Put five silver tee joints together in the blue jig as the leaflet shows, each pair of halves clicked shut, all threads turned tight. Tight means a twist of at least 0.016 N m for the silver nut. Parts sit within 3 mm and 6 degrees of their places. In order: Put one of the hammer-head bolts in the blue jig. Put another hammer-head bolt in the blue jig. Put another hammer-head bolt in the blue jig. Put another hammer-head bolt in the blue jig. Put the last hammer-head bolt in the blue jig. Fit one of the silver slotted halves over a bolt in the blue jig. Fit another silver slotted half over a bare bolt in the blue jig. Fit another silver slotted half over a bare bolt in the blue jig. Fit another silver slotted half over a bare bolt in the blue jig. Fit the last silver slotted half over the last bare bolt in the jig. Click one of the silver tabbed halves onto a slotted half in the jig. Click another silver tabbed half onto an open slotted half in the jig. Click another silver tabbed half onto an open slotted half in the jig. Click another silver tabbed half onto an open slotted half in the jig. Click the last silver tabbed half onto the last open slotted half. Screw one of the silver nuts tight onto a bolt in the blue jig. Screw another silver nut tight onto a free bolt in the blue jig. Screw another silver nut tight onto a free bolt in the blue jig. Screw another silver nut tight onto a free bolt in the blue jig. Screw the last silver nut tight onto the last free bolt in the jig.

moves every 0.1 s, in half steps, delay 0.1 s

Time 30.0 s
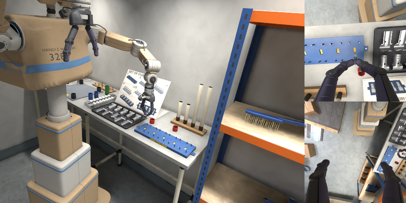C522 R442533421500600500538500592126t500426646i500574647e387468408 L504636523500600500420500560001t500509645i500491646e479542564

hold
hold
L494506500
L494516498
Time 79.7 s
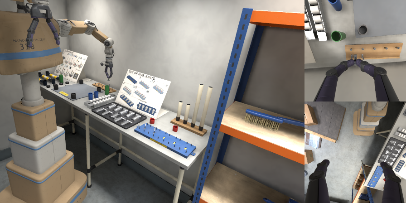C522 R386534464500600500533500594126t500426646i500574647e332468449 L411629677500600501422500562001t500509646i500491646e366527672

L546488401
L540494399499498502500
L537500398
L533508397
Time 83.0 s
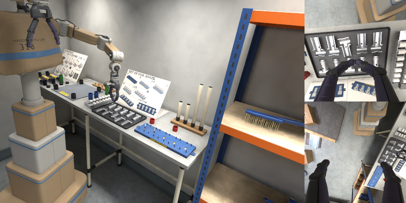C522 R386533464500600500533500594126t500426646i500574647e332468449 L443636567500600500421500561001t500509646i500491646e415546606

L498498501 B507498500
B511497500
B514496500
B518494500
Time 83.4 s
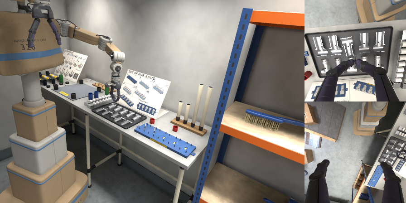C522 R390534461500600500533500594126t500426646i500574647e336468446 L447636564500600500421500562001t500509646i500491646e418546603

L496496499 B521493500
B525493500
B528492500
B531491500
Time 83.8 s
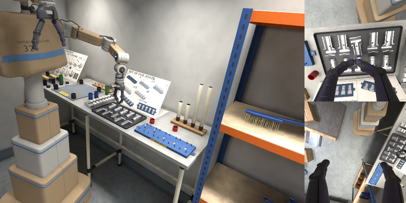C522 R398533455500600500533500594126t500426646i500574647e345468440 L455636558500600500421500561001t500509646i500491646e427546597

B534490500
B536489500
B538488500
B540488500
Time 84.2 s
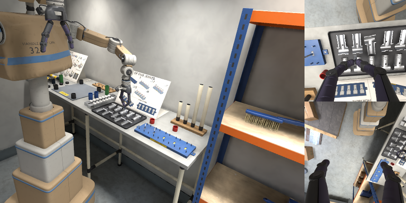C522 R411533445500600500533500594126t500426646i500574647e358468430 L468636549500600500421500561001t500509646i500491646e440546588

B541488500
B542487501
B543487501
B542487500
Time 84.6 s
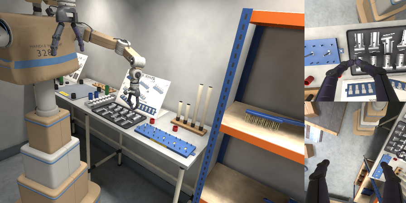C522 R427534434500600500533500594126t500426646i500574647e373468419 L484636538500600500421500561001t500509646i500491646e455546577

B544487500
B543487500
B544487500
B542488500
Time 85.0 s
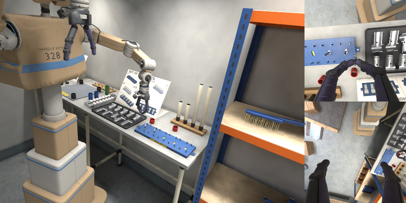C522 R442533423500600500533500594126t500426646i500574647e389468408 L500636526500600500421500561001t500509646i500491646e471546565

B541488500
B540488500
B537489500
B534490500
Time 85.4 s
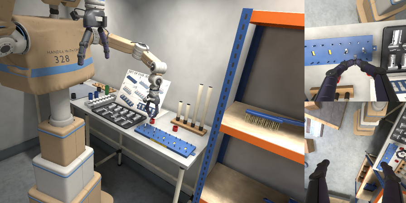C522 R457534412500600500533500594126t500426646i500574647e403468397 L514637515500600500421500561001t500509646i500491646e485546555

B533490500
B531490500
B528491500
B524493500
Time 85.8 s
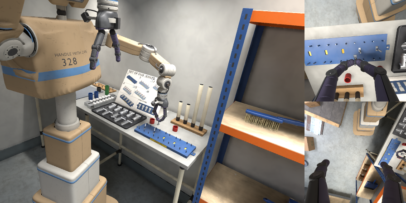C522 R468534404500600500533500594126t500426646i500574647e414468389 L525637507500600500421500561001t500509646i500491646e496546547

B521494500
B517495500
B514496500
B511497500
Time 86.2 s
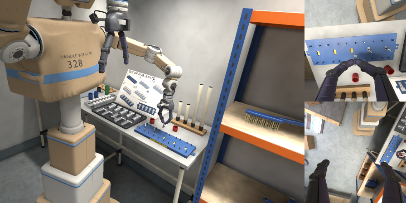C522 R475533399500600500533500594126t500426646i500574647e421468384 L532636503500600500421500561001t500509646i500491646e503546542

B507498500
hold
hold
hold
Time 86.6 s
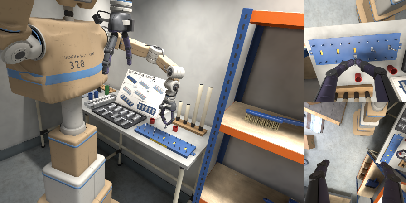C522 R476533398500600500533500594126t500426646i500574647e423468383 L534636501500600500421500561001t500509646i500491646e505546541

hold
hold
hold
hold
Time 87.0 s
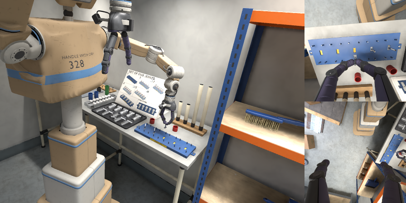C522 R476534398500600500533500594126t500426646i500574647e423468383 L534636502500600500421500561001t500509646i500491646e505546541

hold
hold
L496506499
L497516497
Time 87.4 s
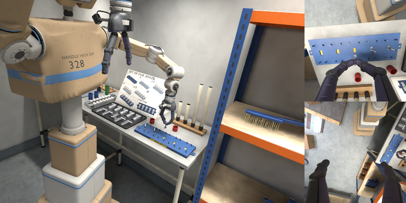C522 R476533398500600500533500594126t500426646i500574647e423468383 L533637501500600500421500561001t500509646i500491646e505546541

L497526497
L499534498
L499538498
L496536499
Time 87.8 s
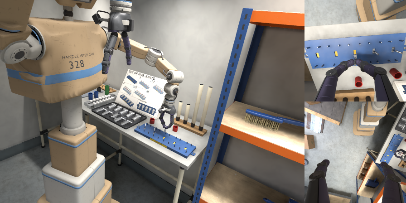C522 R476533398500600500533500594126t500426646i500574647e423468383 L534645501500600500421500561001t500509646i500491646e503550537

L496532501
L498524499
L496514499
L496506499
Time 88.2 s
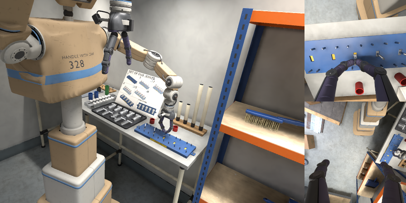C522 R476533398500600500533500594126t500426646i500574647e423468383 L534651501500600500421500561001t500509646i500491646e502554535

L496502501
hold
hold
hold
L498496499
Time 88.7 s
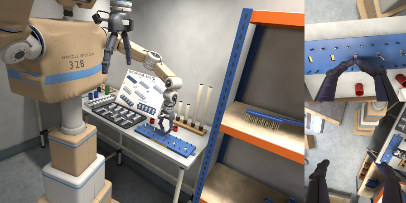C522 R476533398500600500533500594126t500426646i500574647e423468383 L534652501500600500421500561001t500509646i500491646e502554535

L498496499500504500500
L498498499500506500500
L498500499
L496502501
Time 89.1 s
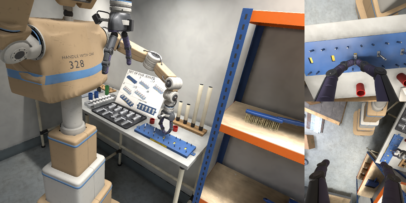C522 R476533398500600500533500594126t500426646i500574647e423468383 L534652500500600500423500563001t500509646i500491646e502554534

L496504501
L498504501
L496502501
L496500501
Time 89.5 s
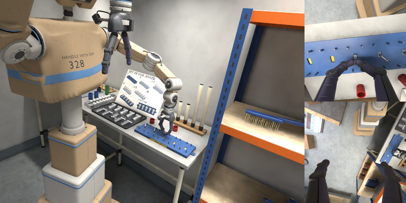C522 R476533398500600500533500594126t500426646i500574647e423468383 L534653501500600500423500563001t500509645i500491646e502555533

hold
hold
hold
Lt500496498i500505498
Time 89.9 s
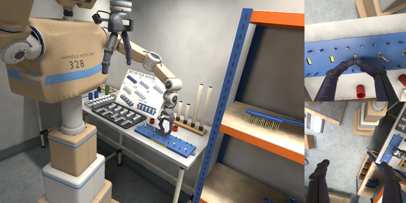C522 R476533398500600500533500594126t500426646i500574647e423468383 L534654501500600500423500563001t500509645i500491646e502555533

Lt500499500i500501500
Lt500502500i500498500
Lt500504500i500496500
Lt500507500i500494500
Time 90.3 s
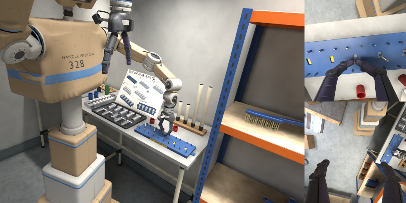C522 R476533398500600500533500594126t500426646i500574647e423468383 L534654501500600500423500563005t500511646i500489647e502555533

Lt500506500i500494500
Li500496500
hold
L496494499
L496492499
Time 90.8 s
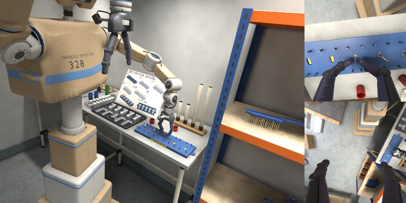C522 R476533398500600500533500594126t500426646i500574647e423468383 L534654501500600500423500563017t500517646i500484647e502555533

L496484501
L498472501
L498460501
L496452501
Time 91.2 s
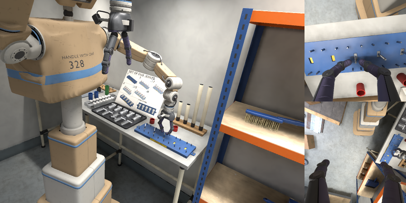C522 R476533398500600500533500594126t500426646i500574647e423468383 L534650500500600500423500563017t500517646i500483647e503552536

L496456501
L498464501
L498478501
L496488501
